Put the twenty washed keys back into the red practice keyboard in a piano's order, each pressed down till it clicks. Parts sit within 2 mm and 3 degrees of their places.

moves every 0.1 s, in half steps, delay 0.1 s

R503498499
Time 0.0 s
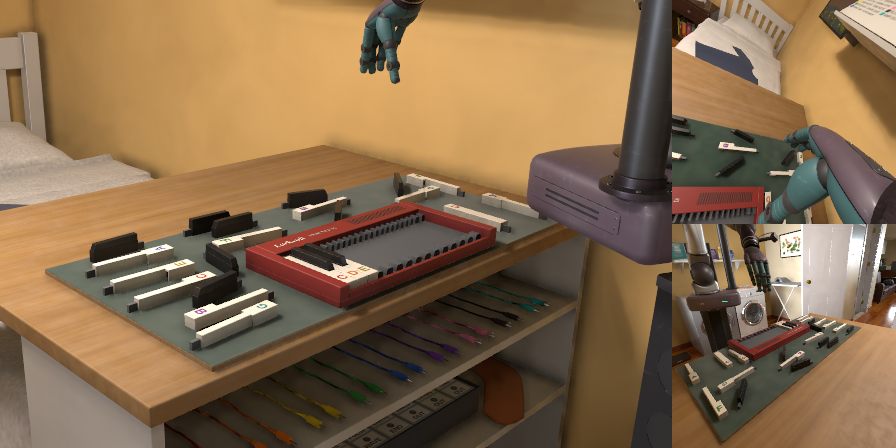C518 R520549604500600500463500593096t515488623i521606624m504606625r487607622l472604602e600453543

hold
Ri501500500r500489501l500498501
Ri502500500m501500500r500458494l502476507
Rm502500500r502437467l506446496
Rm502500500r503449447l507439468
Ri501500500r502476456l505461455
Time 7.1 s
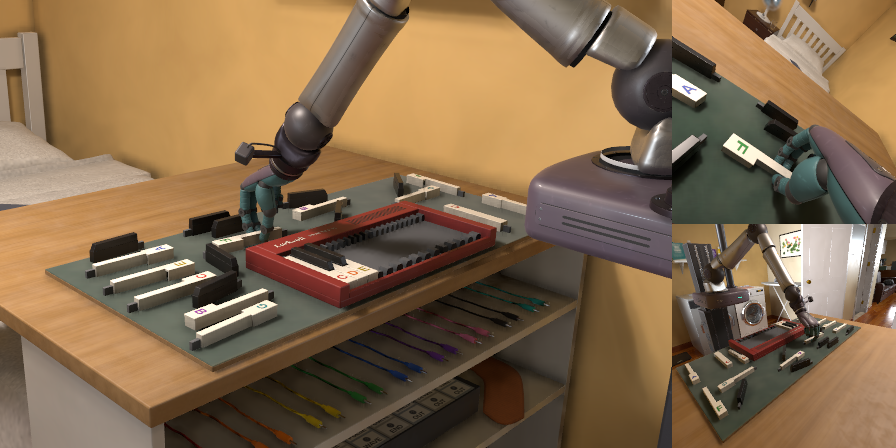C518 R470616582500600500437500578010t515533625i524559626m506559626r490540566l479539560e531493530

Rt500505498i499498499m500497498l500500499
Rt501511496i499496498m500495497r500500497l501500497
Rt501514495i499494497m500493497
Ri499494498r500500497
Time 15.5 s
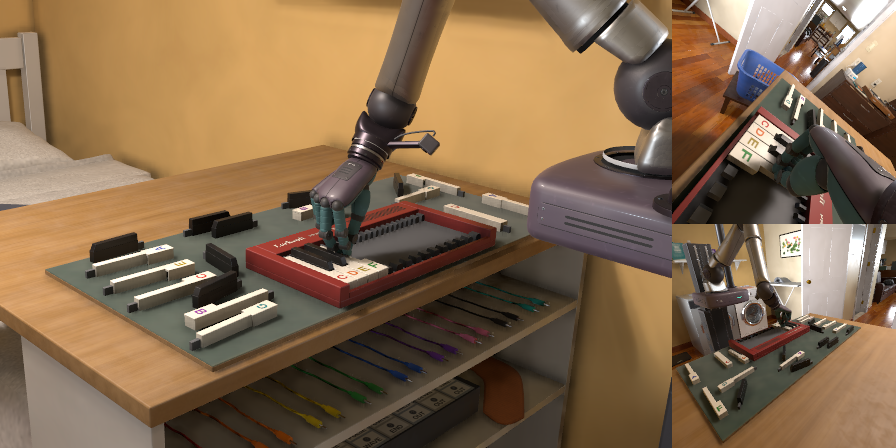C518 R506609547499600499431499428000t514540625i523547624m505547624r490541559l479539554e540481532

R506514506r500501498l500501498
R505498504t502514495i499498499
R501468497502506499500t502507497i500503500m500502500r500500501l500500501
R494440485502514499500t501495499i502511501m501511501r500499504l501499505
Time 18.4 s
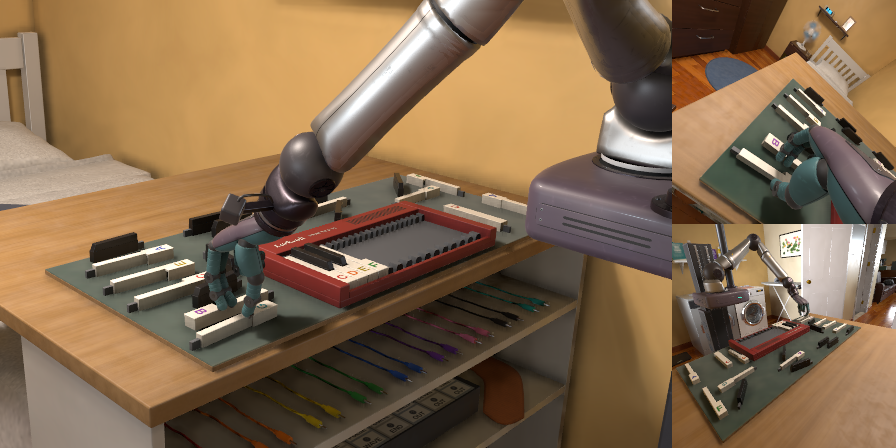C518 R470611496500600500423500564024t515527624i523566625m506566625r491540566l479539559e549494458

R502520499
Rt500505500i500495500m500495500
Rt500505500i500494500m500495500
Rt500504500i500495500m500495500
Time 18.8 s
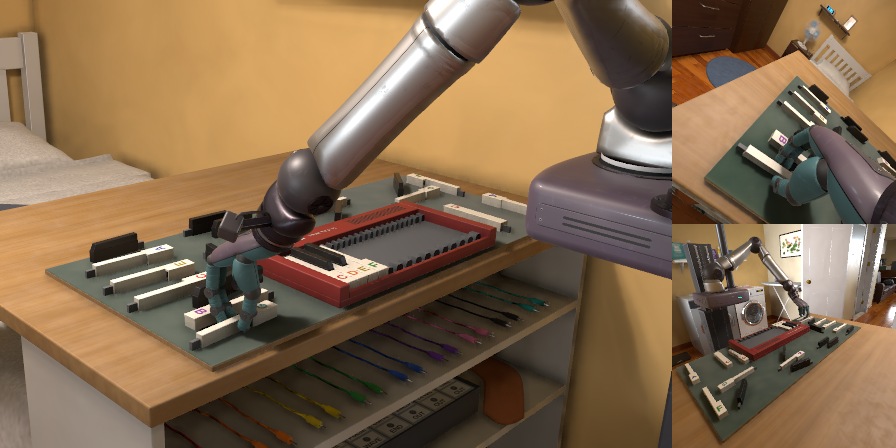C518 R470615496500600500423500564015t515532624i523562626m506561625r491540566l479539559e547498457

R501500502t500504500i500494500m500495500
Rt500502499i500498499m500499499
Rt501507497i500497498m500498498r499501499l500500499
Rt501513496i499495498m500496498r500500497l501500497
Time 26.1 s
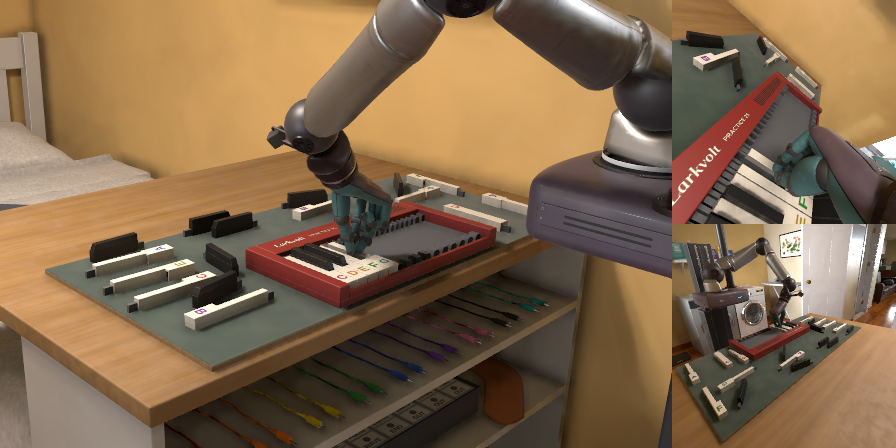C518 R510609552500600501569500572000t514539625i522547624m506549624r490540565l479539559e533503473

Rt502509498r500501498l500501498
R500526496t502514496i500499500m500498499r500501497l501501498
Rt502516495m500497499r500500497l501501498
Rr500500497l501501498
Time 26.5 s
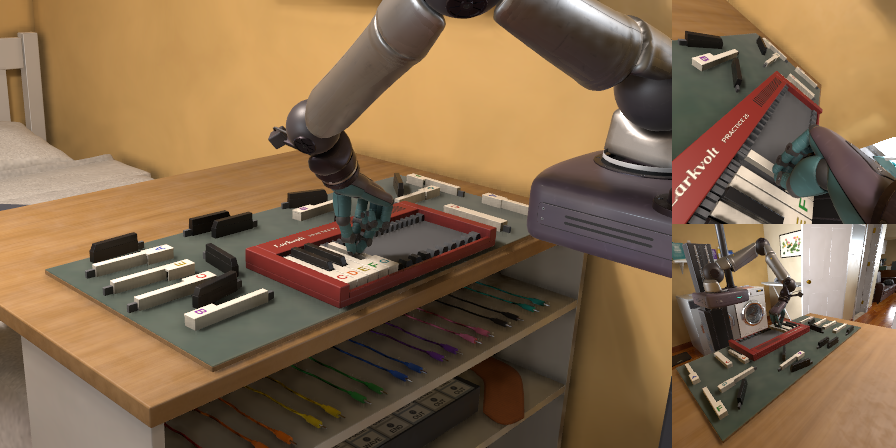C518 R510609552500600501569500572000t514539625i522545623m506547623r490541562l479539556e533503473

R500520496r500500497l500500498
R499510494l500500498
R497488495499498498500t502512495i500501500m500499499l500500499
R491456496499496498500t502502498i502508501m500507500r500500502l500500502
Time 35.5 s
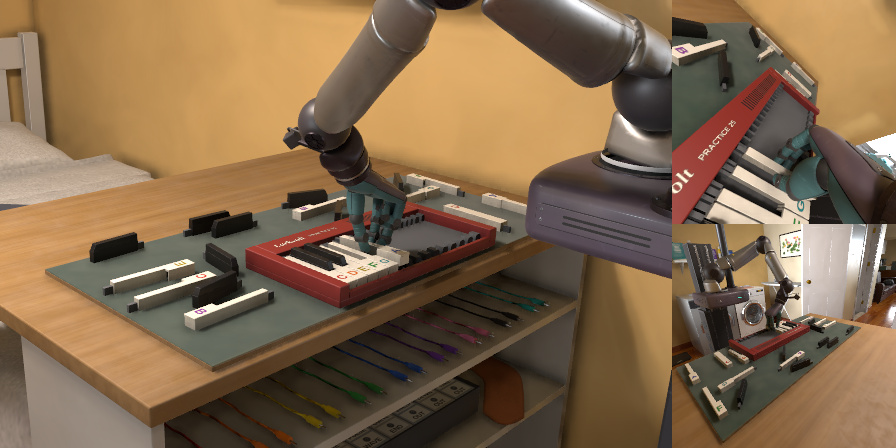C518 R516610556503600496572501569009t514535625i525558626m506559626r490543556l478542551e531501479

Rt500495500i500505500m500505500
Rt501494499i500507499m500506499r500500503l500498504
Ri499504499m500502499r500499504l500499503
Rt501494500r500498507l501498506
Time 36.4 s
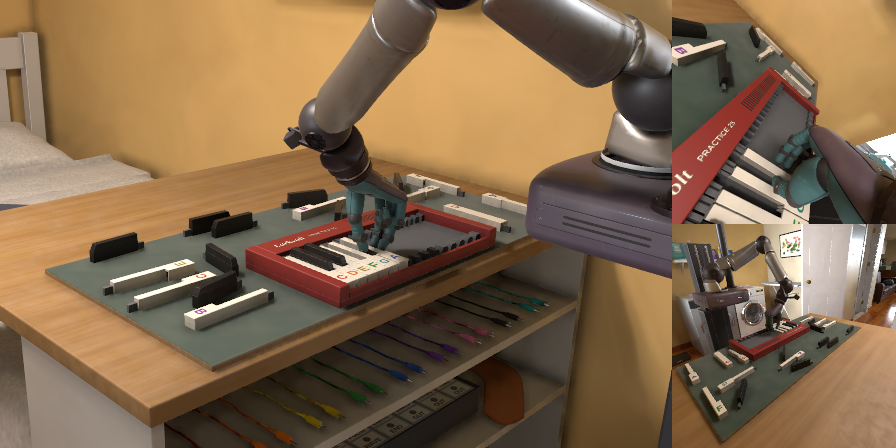C518 R517610557503600496572501569018t515531623i524564625m506564625r490541564l478540558e531501479

hold
Rr500499501
R500494500t500494502
R502484499
R499478498501498502500t500501501i500496500m500496500
R495480496504496502500t500504500
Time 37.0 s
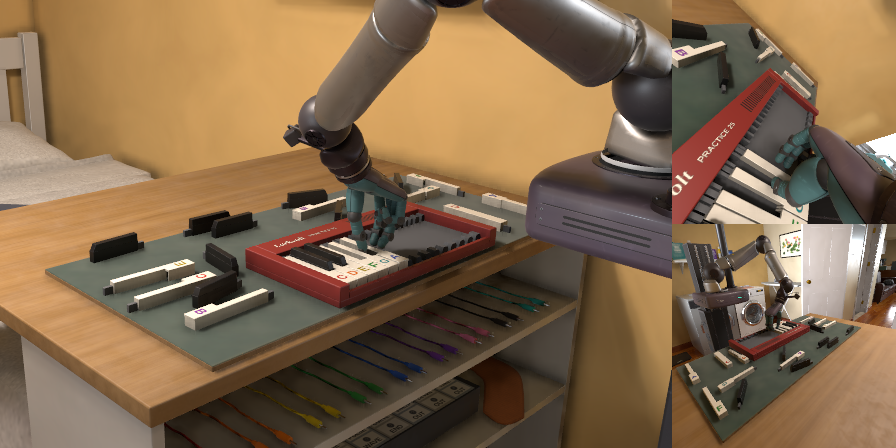C518 R516608557502600496572501569020t515529625i524563625m506564625r490540566l479539559e531500479

R491486493505494504500t500507499i500496500m500496500
R490494494507494503500t500506499i500495500m500496500
R491500496505496504500t500505500m500496500
R493506497504496502500i500495500m500496500
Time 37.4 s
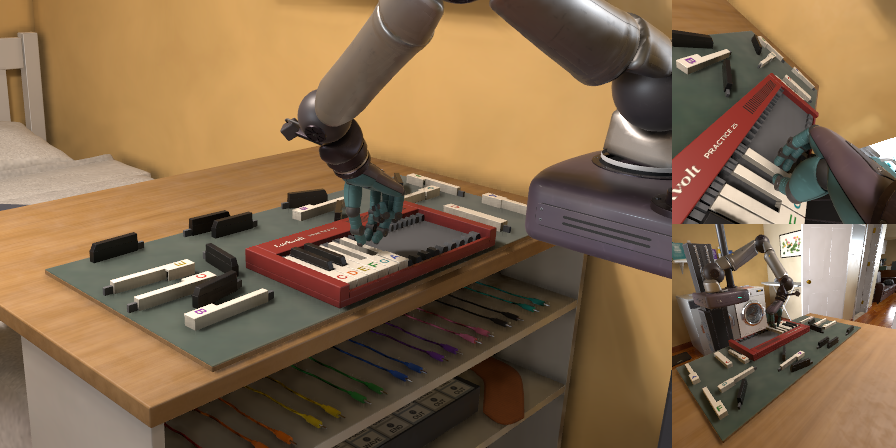C518 R515607556501600499570500571008t515535624i524558625m506558625r490540566l479539559e533499476

R499512498t500503500i500495500m500495500
R503520501t500504500i500495500m500496500
R504524502t500504500i500496500m500495500
R504528502t500504500
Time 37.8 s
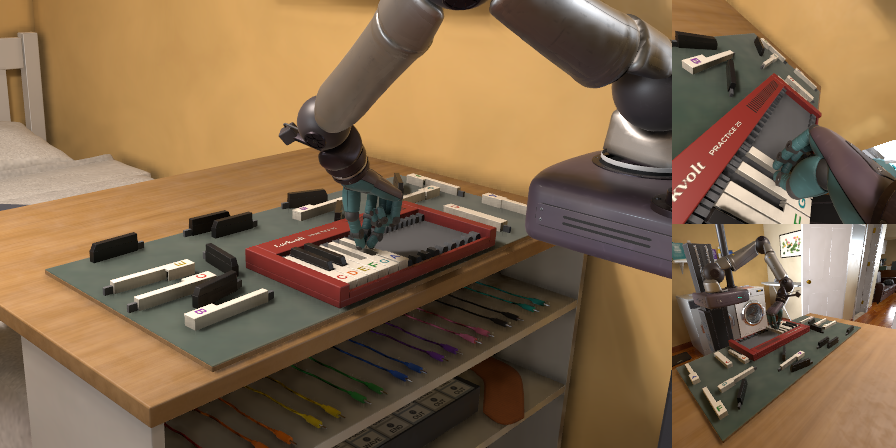C518 R514608556500600500569500572000t515539624i524551625m506552625r490540566l479539559e533501475

R503532501t500503499i500500501m500499500
Rt501506498i500501500m500499500r500501498l500501498
R500528496498500501500t501507498r500500497l500500498
R500528496i501503501l500500497
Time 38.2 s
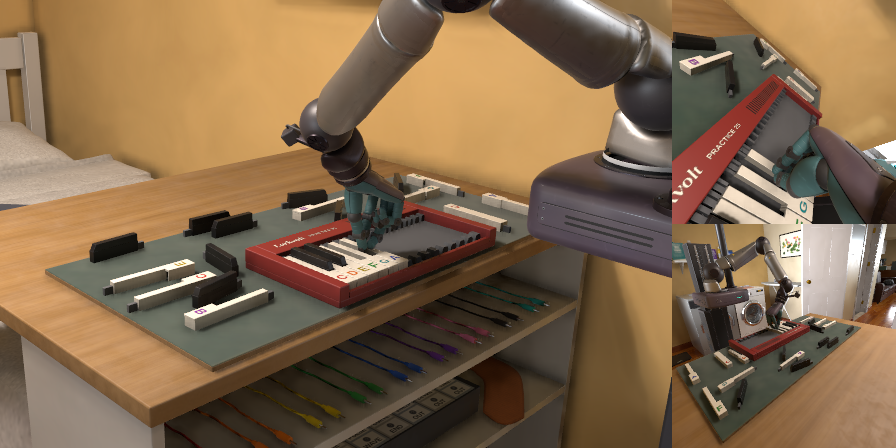C518 R515609557500600501569499572000t514538625i522545624m506548623r490540565l479539558e532502476

Rt502510497i501502501m500500501r500500497l500500498
Rt502511497m500500501l500501498
R499524494
R499516494r500501498l500501499
R499502494
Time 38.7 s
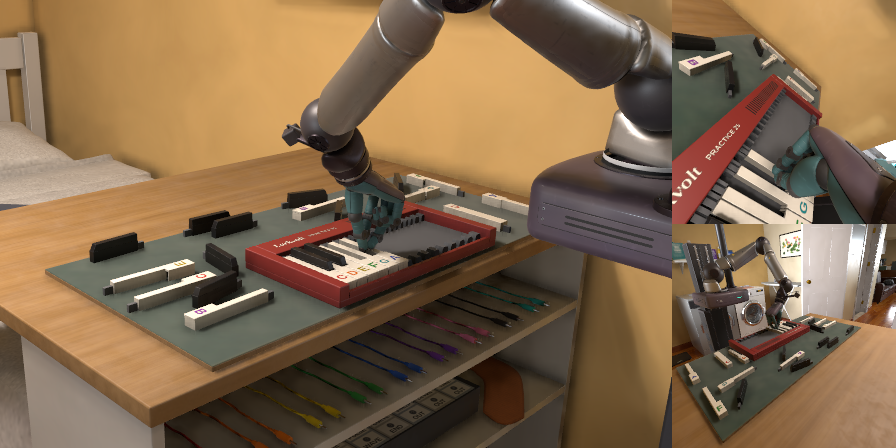C518 R515609557500600501569499572000t513538625i522545624m506548623r490540562l479540556e532502476

R496472493497496499500t502505498i501505501m500504501r499500500l500500501
R491444489497490499500t501495499i502512501m500511501r500499503l501499503
R479436477500474500500t501488500i501516502m500513501r500499505l500499504
R465450460500456500500t501487501i501514501m500513501r500500505l501499503
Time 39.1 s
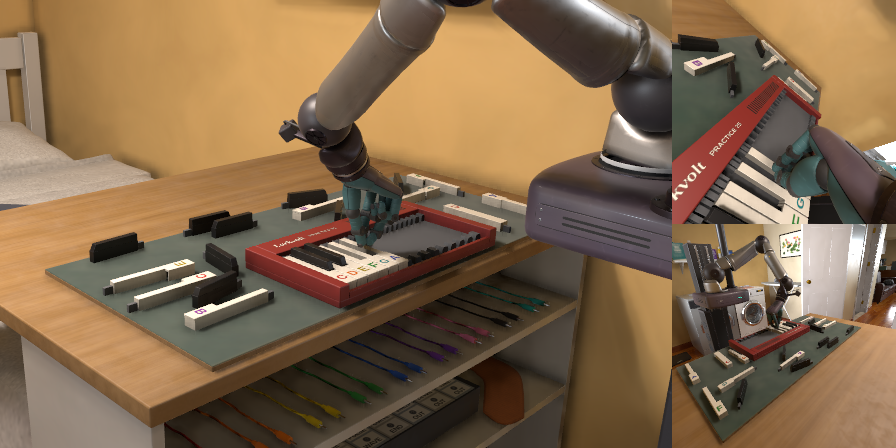C518 R514606556500600500568500574000t514540624i524550626m506553624r490541562l478540556e534499475

R443474439500432500500i500511500r500500502l500500502
R424488424500414500500i499505499m500504500r500500501
R414496411500402500500t500499500
R409498405501396502500
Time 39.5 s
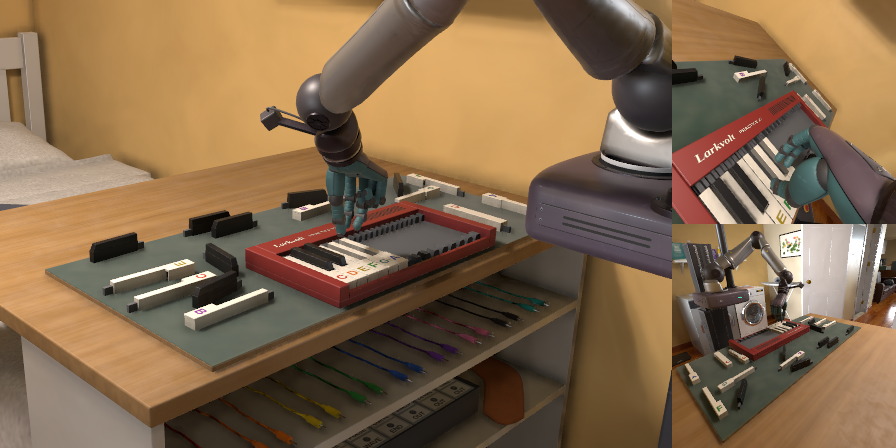C518 R505599547500600500539500592023t515528625i524565626m506566625r490540566l479539560e542492468

R408498404501394502500
R407498402501394502500
R408500404500396500500
R412502411498402501500
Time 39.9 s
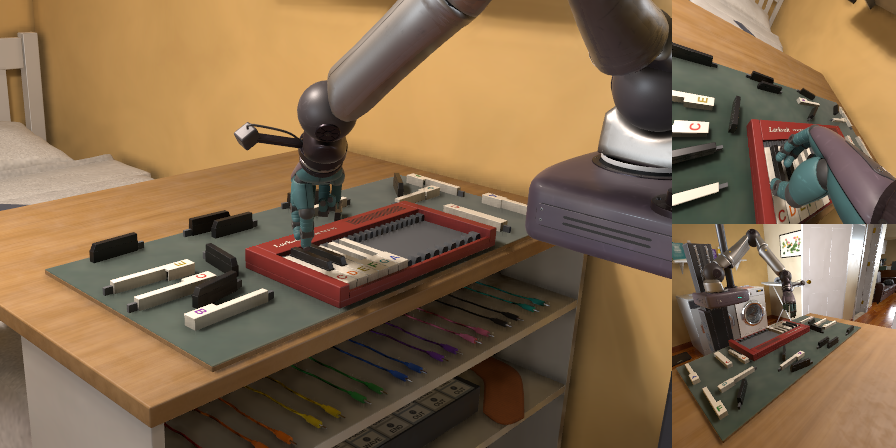C518 R489599531500600500479500598024t515528625i523566626m506566625r490540566l479539560e549488464

R424512424498416501500
R441522440499432503500
R460532461499454503500
R478536478499474503500
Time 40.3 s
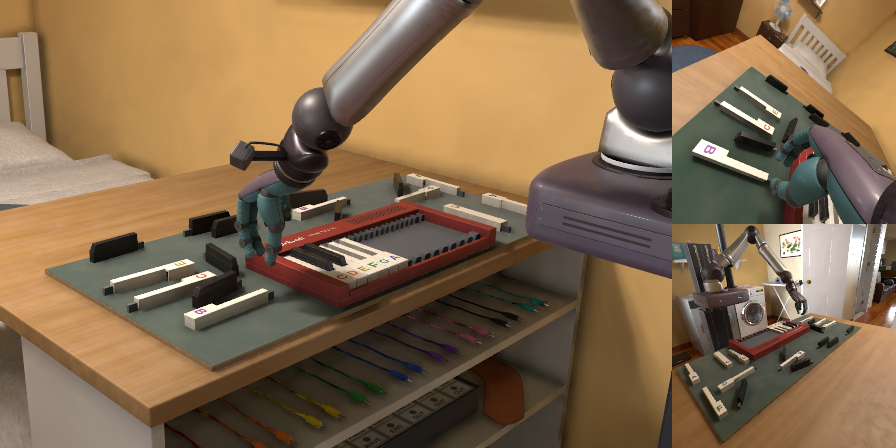C518 R476601518501600500434500575024t515528625i523566626m506566625r490540566l479539560e548485468

R492530491
R499522498
hold
R503504501500500500500
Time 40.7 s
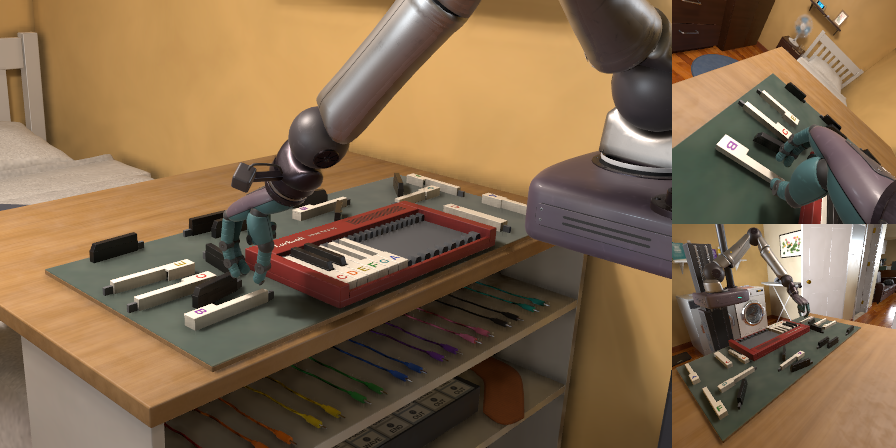C518 R472606515500600500426500567024t515528625i523566626m506566625r490540566l479539560e545488469

R503500501
hold
hold
R497508495
R494518490
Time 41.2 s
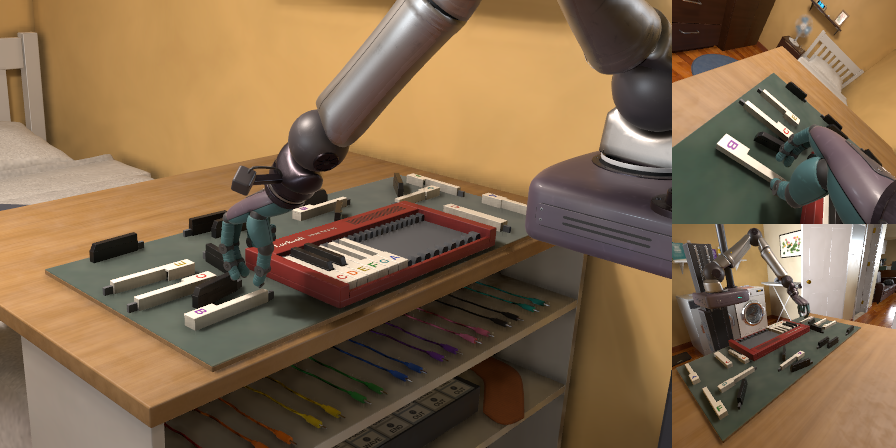C518 R472607515500600500426500567024t515528625i523566626m506566625r490540566l479539560e545488469

R492530486
R491536489
R496534493
R498528497t500507500i500494500m500495500
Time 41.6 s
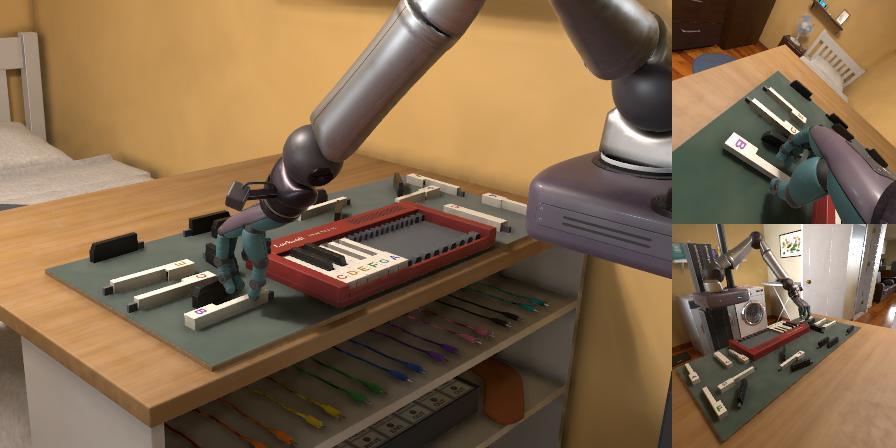C518 R471612513500600500426500567024t515528625i523566626m506566625r490540566l479539560e543492467

R502520499
Ri500494500m500495500
Rt500506500i500494500m500495500
Rt500505500i500494500m500495500
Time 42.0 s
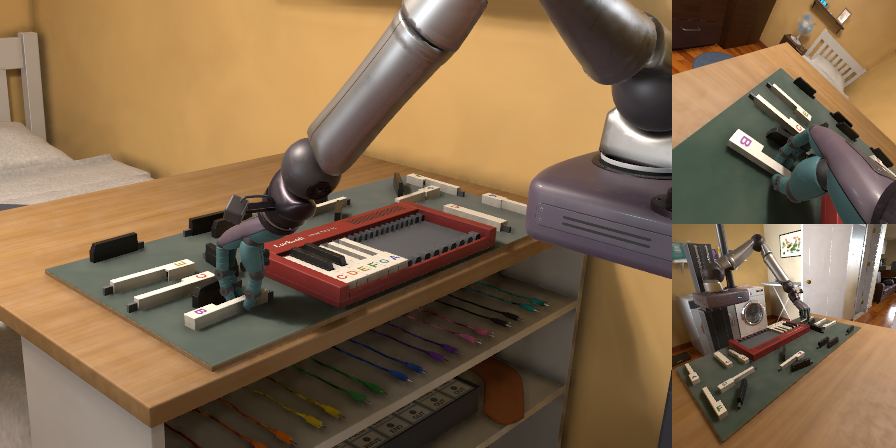C518 R470615512500600500426500567012t515534625i523560626m506561625r490540566l479539560e541496466

R502500499t500501500i500499500m500495500
Rt500506498i500497499m500498499
Rt501511496i499495498m500497498r500500498l500500498
Rt501515495i499493497m500495497r500500497l501500497
R503500501
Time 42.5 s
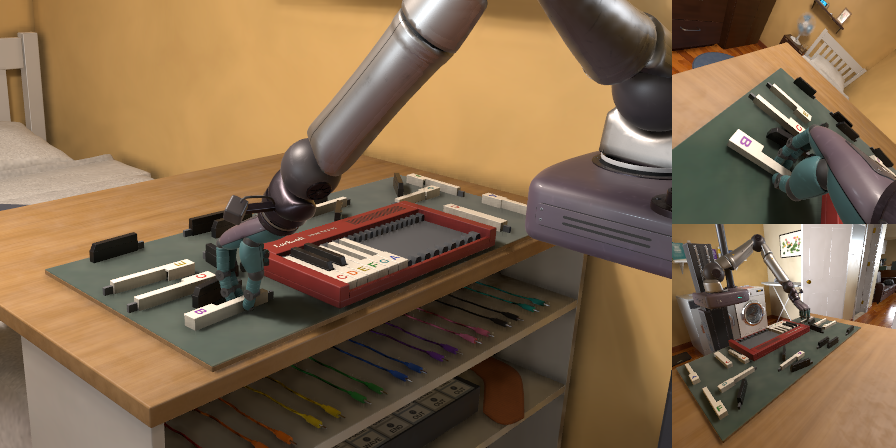C518 R470616512500600500426500567009t515535625i524559626m506559626r490540566l479539559e541496466

Ri499493497r500500497l501501497
Rr500500497
Rl500500498
R503492501r500500497l500500498
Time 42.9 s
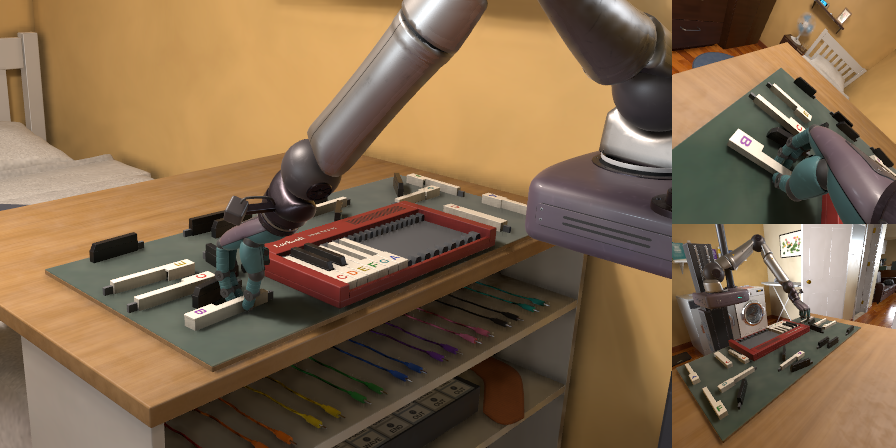C518 R470616512500600500426500567008t515536625i524558625m507559625r490540562l479540556e541496466

R503482501
R503456501i498493498r500501497l500501498
R504426502500498500500
R513412513500488500500
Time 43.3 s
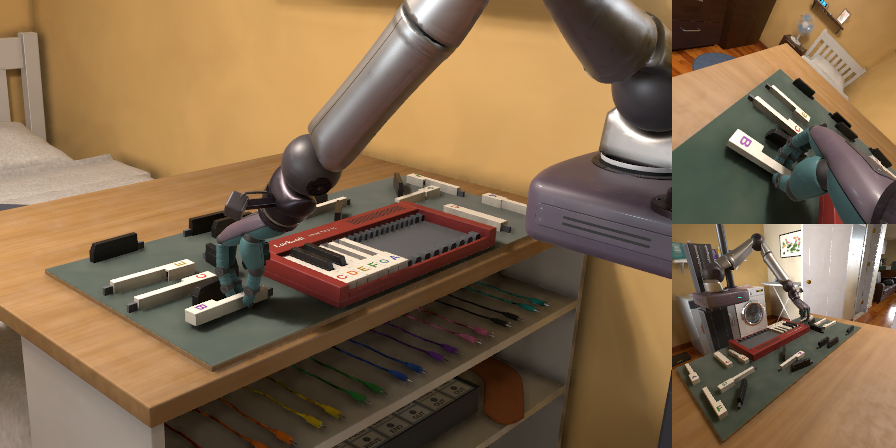C518 R471613512500600500426500567008t515536625i524558625m507559625r490540559l479540553e542494466

R529420529500476500500t502513495r499501499l500501498
R551446554500456500500
R572472578500436500500
R590488596500420500500m499494497r500501499e504424686
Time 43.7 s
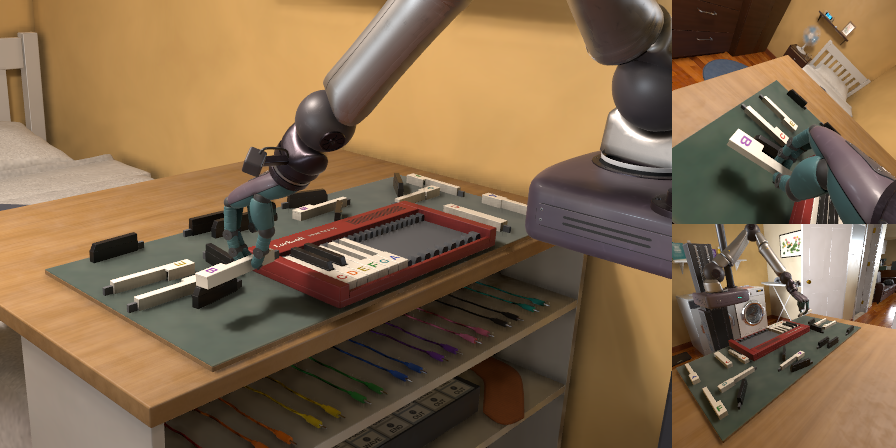C518 R474600516500600500418500557008t516536624i524558626m507559625r490541557l478542551e547480475

R597494600498412501500e508440700
R600496597498410501500e516460695
R602498597497408499500e520478677
R604498601497406499500e519496652
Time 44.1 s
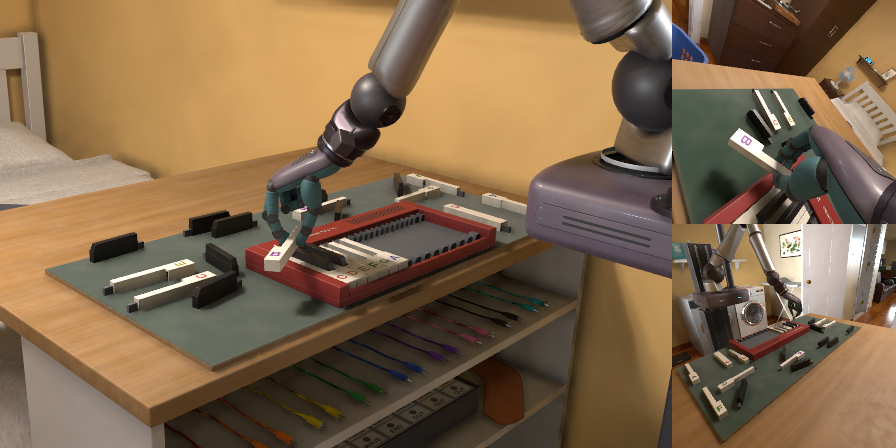C518 R489599533500600502401500513008t516536624i524559626m506558625r490542556l478542551e548469506

R609500605497404499500e509512628
R612502606496404498500e499526608
R604506596498414497500
R590508584498428497500
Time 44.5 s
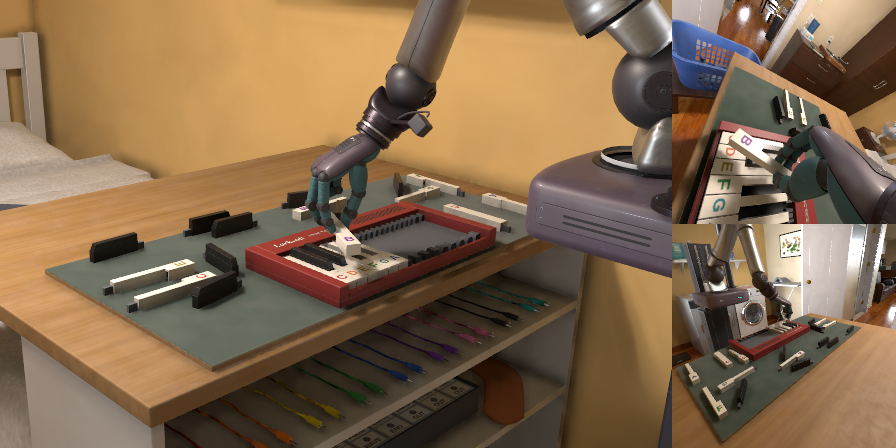C518 R505599550499600501409499459008t516536624i524559626m506558625r490542556l478542551e550470529

R565516562498448497500
R543524542498466497500
R525530522499480498500
R513532511
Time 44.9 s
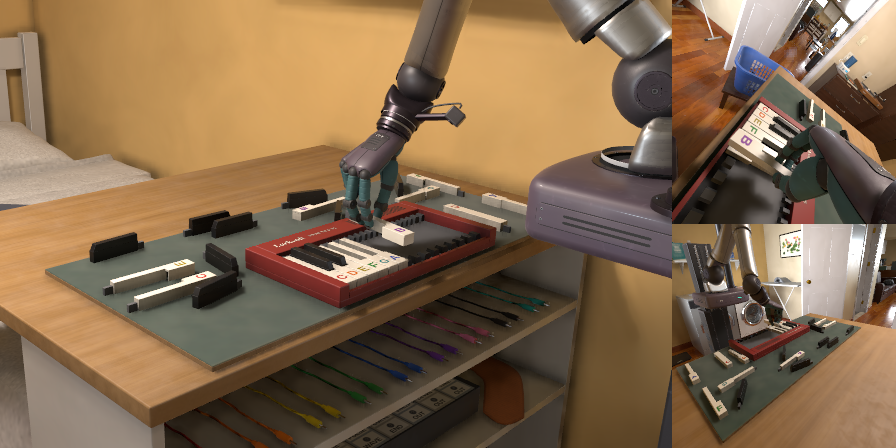C518 R517601562500600500428500431008t516536624i524559626m506558625r490542556l478542551e549475539

R505524504
R504516502
R503508501
hold
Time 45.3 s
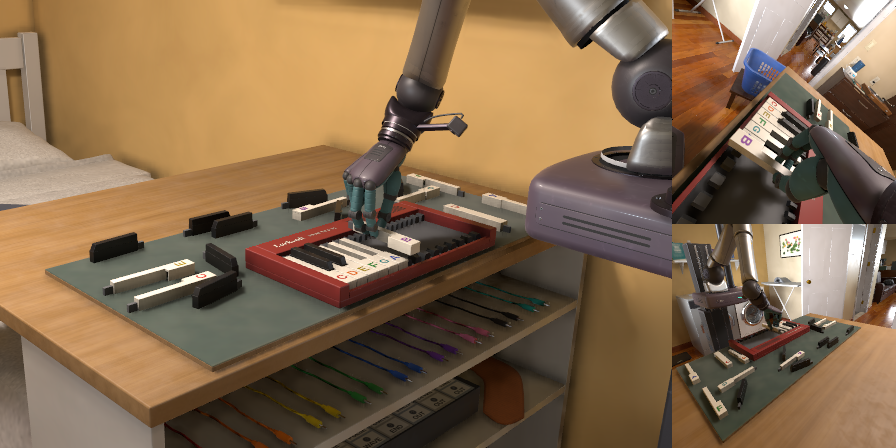C518 R518606563500600500431500428008t516536624i524559626m506558625r490542556l478542551e546479542

hold
hold
R500500504497500502500
R498500508494498501500
R498504508493498500500
